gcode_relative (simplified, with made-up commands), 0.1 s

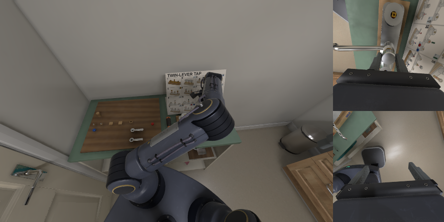R 331 -351 1286, 0 0 -100, 0 -100 0, 110. L 558 30 1008, 0 0 -100, 83 56 0, 37. Base. Head 25 52. Camera 41 31 1584, 56 27 -78, 43 -90 0

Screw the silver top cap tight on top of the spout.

T2 G91 G1 X0.0 Y0.0 Z0.0 A0.0 B0.0 C0.0 S0.0
